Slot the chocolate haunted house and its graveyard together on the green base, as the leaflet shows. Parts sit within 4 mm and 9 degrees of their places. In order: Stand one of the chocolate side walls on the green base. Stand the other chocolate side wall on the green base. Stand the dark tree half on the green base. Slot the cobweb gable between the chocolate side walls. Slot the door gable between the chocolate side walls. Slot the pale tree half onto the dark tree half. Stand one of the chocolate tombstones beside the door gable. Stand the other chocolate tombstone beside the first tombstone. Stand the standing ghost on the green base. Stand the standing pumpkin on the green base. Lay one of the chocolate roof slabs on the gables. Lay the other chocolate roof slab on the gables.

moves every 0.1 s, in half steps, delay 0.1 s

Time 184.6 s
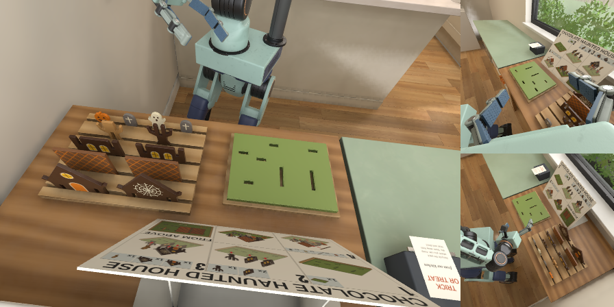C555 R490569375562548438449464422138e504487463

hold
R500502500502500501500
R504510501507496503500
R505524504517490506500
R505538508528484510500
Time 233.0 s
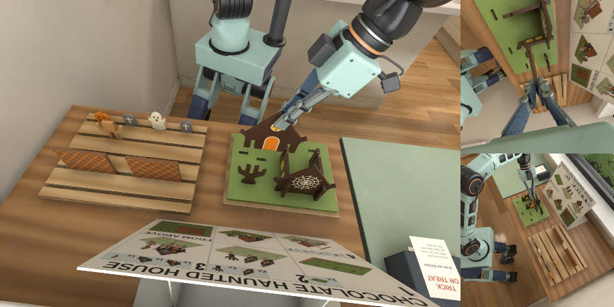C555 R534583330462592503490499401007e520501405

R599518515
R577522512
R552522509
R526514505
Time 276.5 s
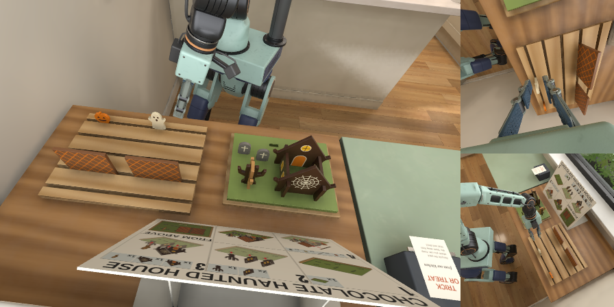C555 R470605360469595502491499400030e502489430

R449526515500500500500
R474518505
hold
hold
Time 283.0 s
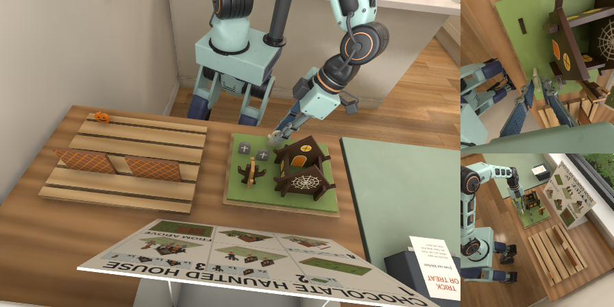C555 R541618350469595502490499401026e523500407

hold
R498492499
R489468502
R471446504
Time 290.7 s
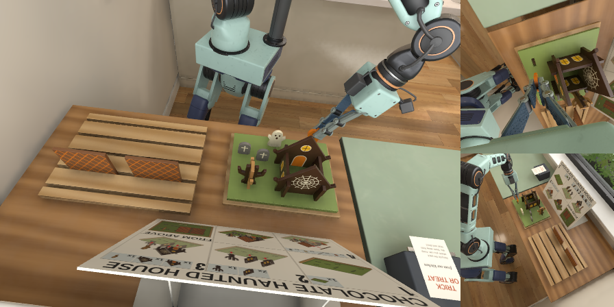C555 R569614347466594503489500401007e538510399

R503528499
R498508499
hold
hold
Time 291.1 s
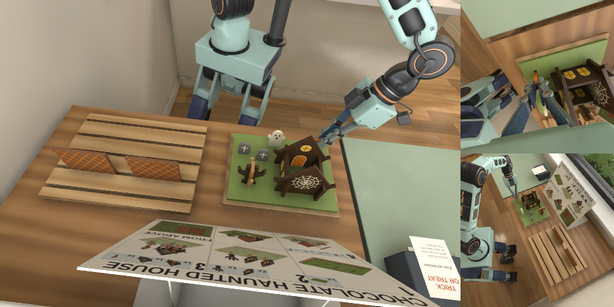C555 R570619346467594503490499401007e539511398

R500500500
R500504500
R502506501
R502508501
R500510500
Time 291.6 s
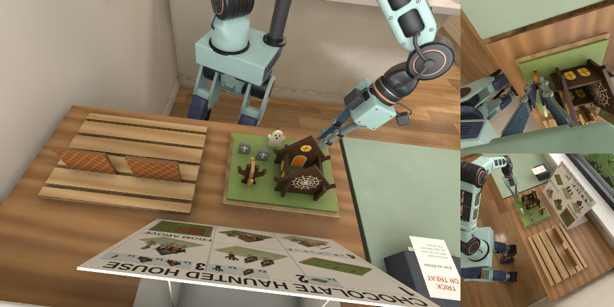C555 R570620346467594503490499401007e539512398

R498512499
R500512500
R500510500
R500510500
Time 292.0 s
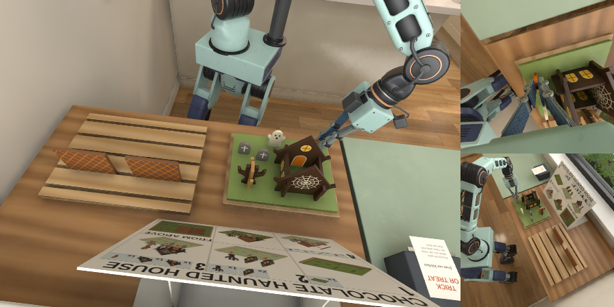C555 R570622346467594503490499401007e539513397

R500512500
R500510500
hold
hold
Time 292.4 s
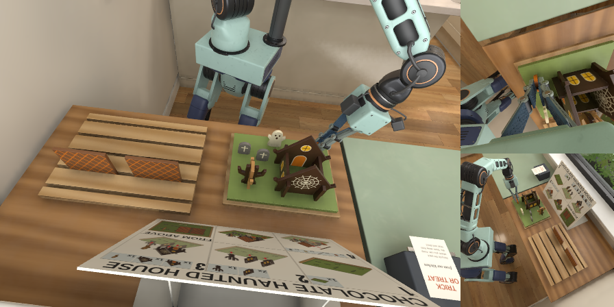C555 R570624346467594503490499401007e540513397

R500500500
hold
hold
hold
R500500500500500500522
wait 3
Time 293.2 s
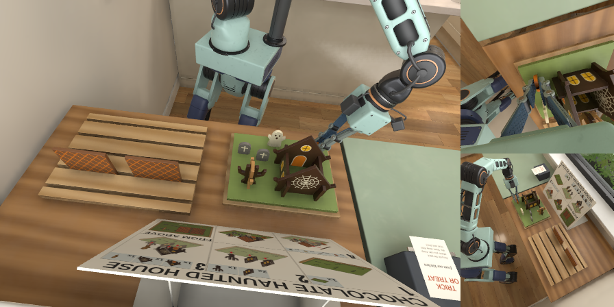C555 R570624346467594503490499401016e540513397

hold
hold
R500490500
R500462500
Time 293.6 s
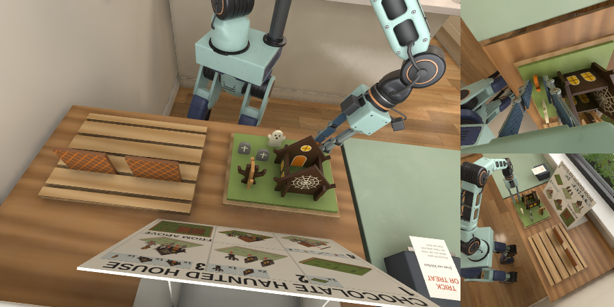C555 R570624346467594503490499401030e540513397

R498434499500496500500
R494416498500484500500
R484410496500474500540
R466406494500468500540
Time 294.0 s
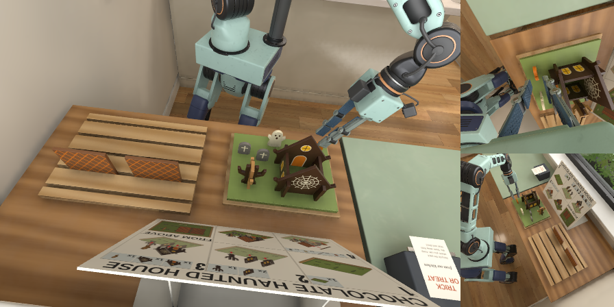C555 R570612346467594501495499400030e537508401

R446414491502466501540
R426432487502466501540
R412450484502466501540
R402468483499466502540
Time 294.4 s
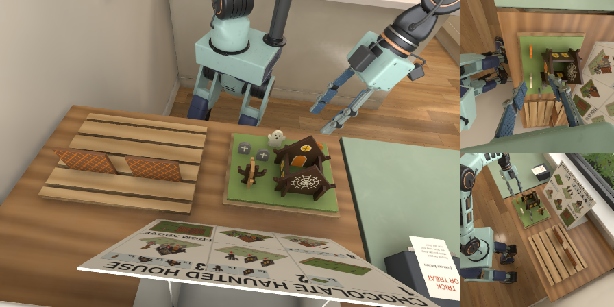C555 R558593344467594492520499402063e526498411

R398484481499466502540
R399494484500466500540
R396502482500464500532
R396508482500464500500
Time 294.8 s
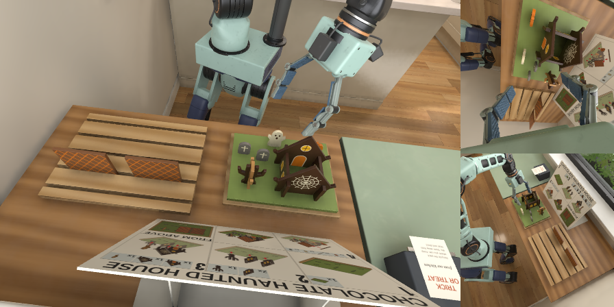C555 R536589341470594484545499411120e515492422

R398514481499464502500
R396518482499464502500
R397520483500464500500
R398520481500464500500
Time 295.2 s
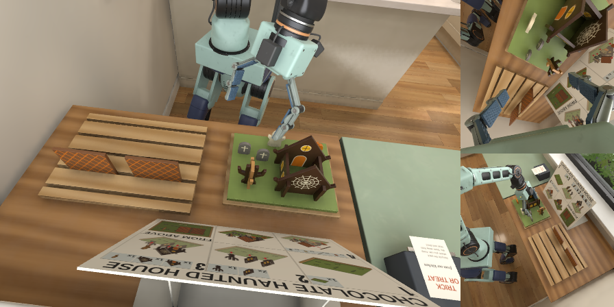C555 R510592337476594475571499430138e507489431

R400522482499466502500
R400526482499464502500
R402528483500464500500
R402530483500466500500
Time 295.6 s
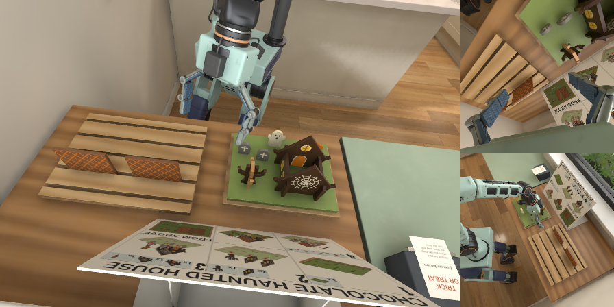C555 R488597333483594470587500451138e502489429

R401532480497466501500
R407532480497466501500
R420534481499468502500
R440534484499470502500
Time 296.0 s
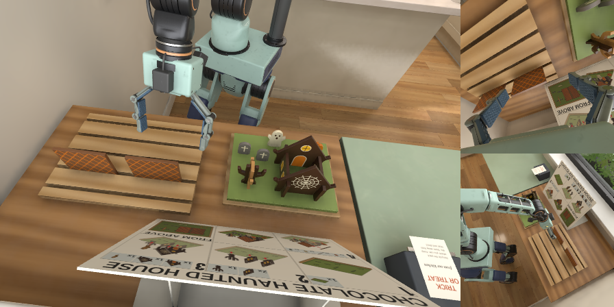C555 R469604329490594467596500473138e494491424

R464526487497474501500
R485512494
hold
hold
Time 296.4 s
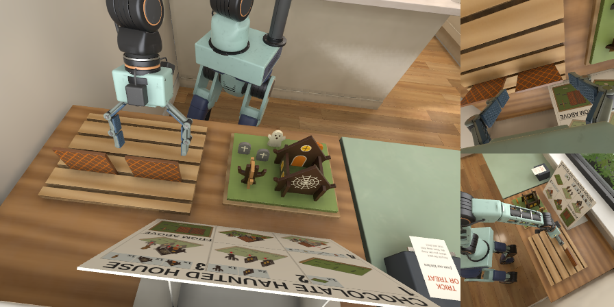C555 R460609327496594465599501490138e486494419

hold
R496524492
R496548483
R496562477
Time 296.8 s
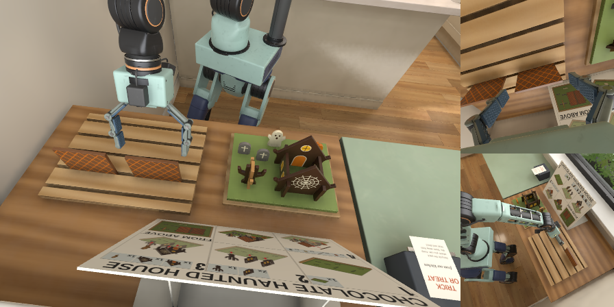C555 R459613326496594465599501490138e484496416

R497558480
R499548485
R500532489499500502500
R500516496
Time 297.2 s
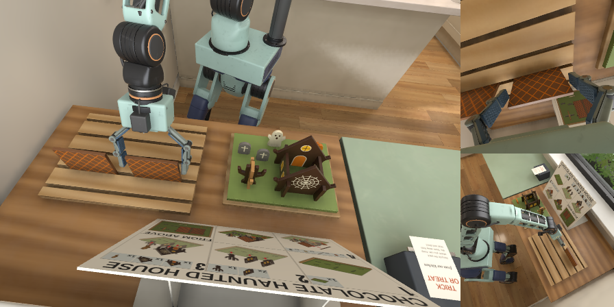C555 R459623322496594465599501490138e481500409

hold
R500498500500500500500
R500498500500500500460
R500500500500500500460
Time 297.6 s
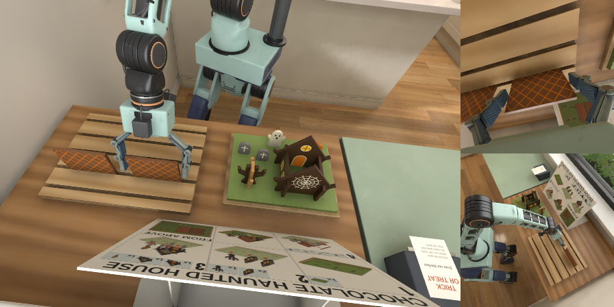C555 R459625321495594465599501490138e481501407

R500500500500500500460
hold
hold
hold
R500500500500500500460
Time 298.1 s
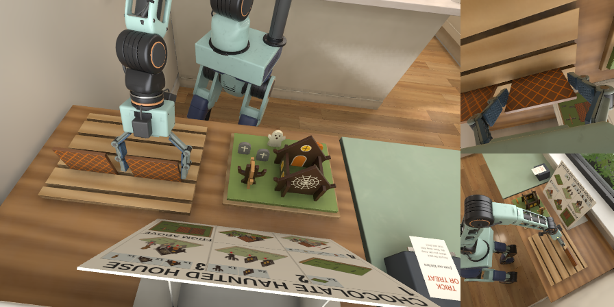C555 R459625321495594465599501490124e481501407

R500502500500500500490
R500502500500500500490
R500502500500500500490
hold
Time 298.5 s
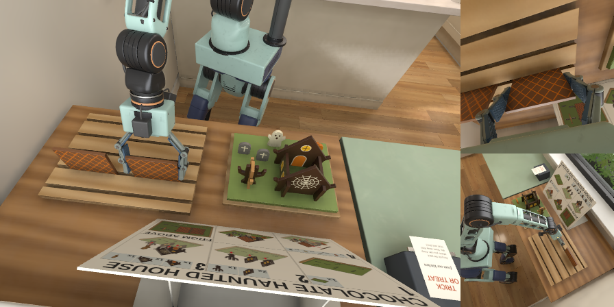C555 R459625321495594465599501490121e481501407

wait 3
R500478500
R503452499501502498500
R523438500505514493500
R549440501510526491500
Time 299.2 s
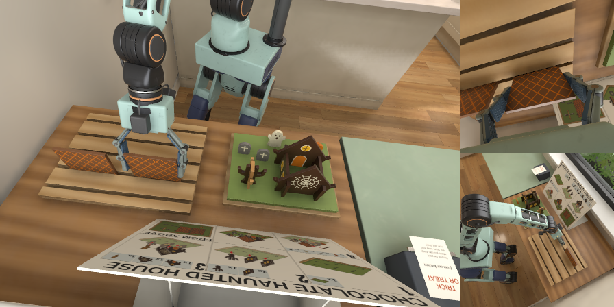C555 R459620321495594465599501489121e483499410

R568446500511532489500
R577450501511532487500
R578454501511530487500
R582454503511532487500
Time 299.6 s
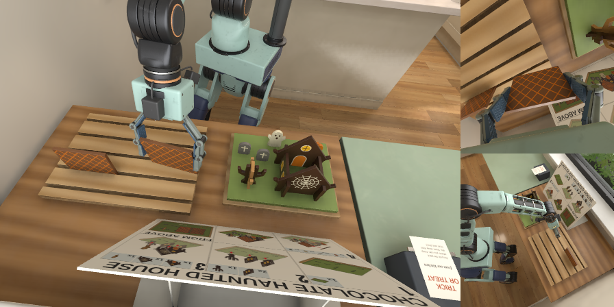C555 R473608321497596473594494467121e492496413

R583458501511532487500
R583458501512532485500
R585460502510532485500
R585462502509532486500
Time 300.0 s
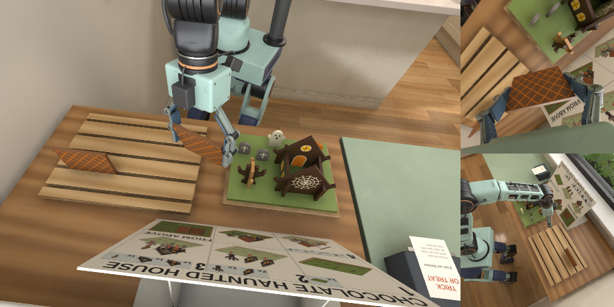C555 R491598322501598481582489444121e499494414

R585462502511530487500
R587464500512532485500
R587468502511532487500
R588470503509532486500
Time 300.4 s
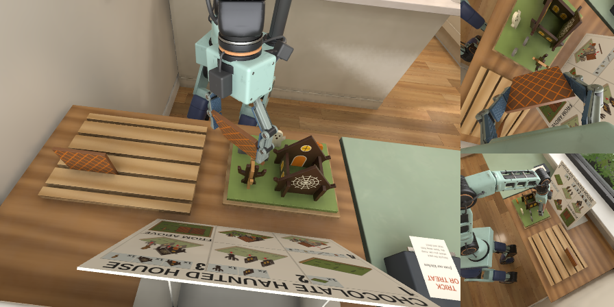C555 R512589322508599489561486422121e505494413

R589472501510532485500
R589476501512532485500
R592482500511532487500
R592490500509532486500
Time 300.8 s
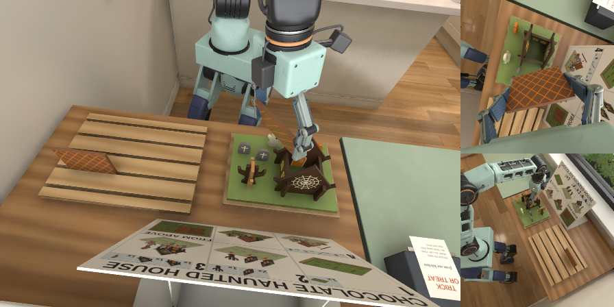C555 R530584322515599493542487410121e508495412

R591502502509532486500
R588516503509532486500
R578540501509532486500
R564560500509532486500
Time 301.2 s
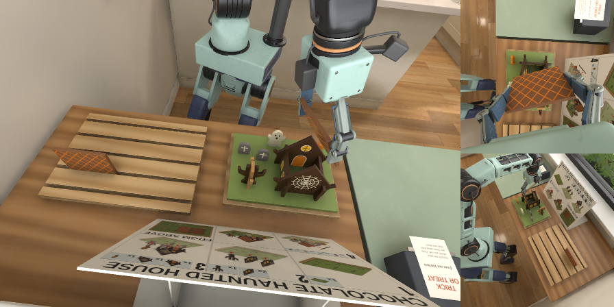C555 R550585322523597496517491402121e513497408

R542572501510532485500
R525574501509530486500
R510562502505518491500
R504548501
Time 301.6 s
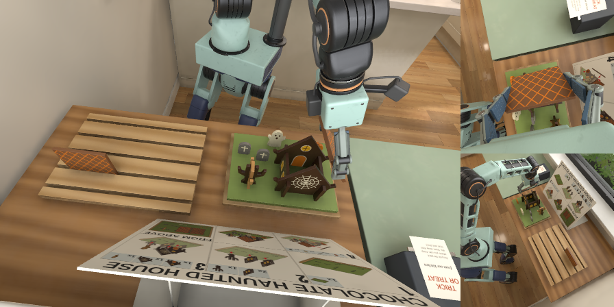C555 R561601322533594496491500400121e515501402

R500524500
R497506501
hold
hold
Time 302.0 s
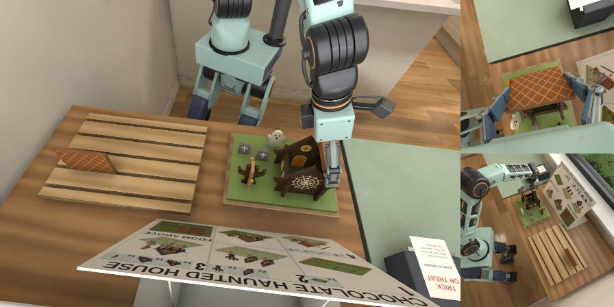C555 R561606322534594496490500400121e515502401

hold
R496502500
R493504502
R496506500500502500500
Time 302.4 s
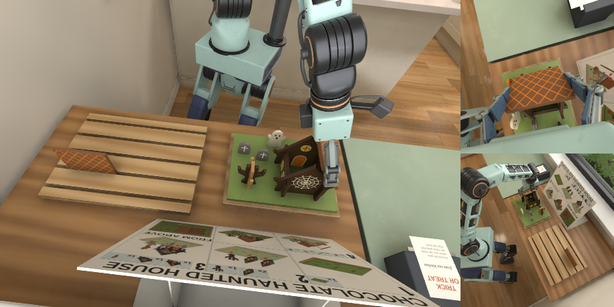C555 R560606323534594496490499400121e515502401

R498508499
R500512500
R499512502
R499512502
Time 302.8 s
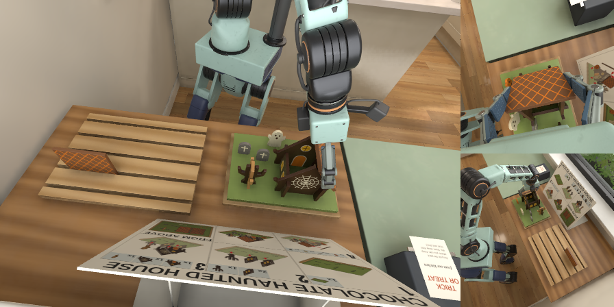C555 R560608322533594496489499401121e515502400

R500510500
R500506500
hold
hold
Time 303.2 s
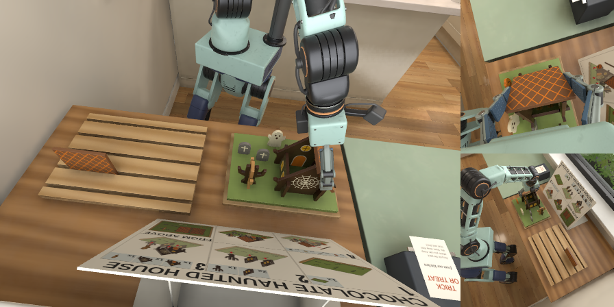C555 R560610323533594496490499401121e515503400

R498502499500500500517
hold
hold
hold
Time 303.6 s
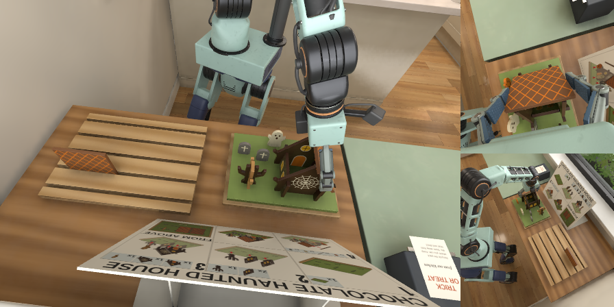C555 R560611323533594496490499401138e515503399

R502498501
R498478499
R491450501
R470432501
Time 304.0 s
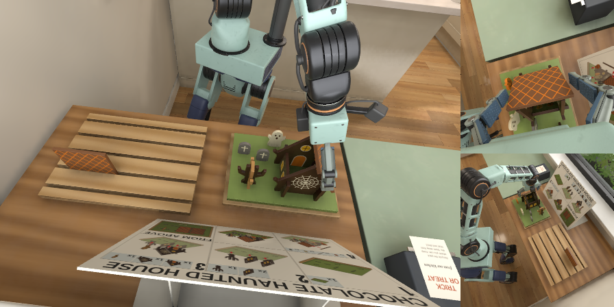C555 R559607322533594496490499401138e515503400

R443428504
R419444506497490503500
R404462507493476508500
R399480507491468512500
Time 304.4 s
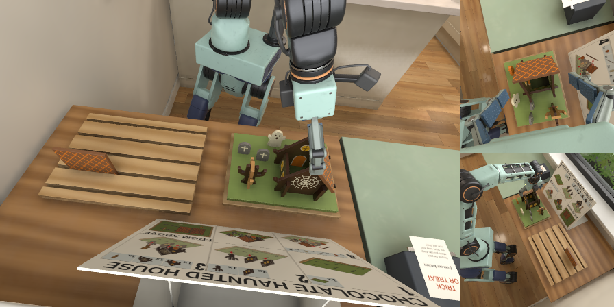C555 R545594324532595495495497400138e511498408

R395490508491466514500
R393498507490468515500
R395502508490468515500
R395504508491468514500
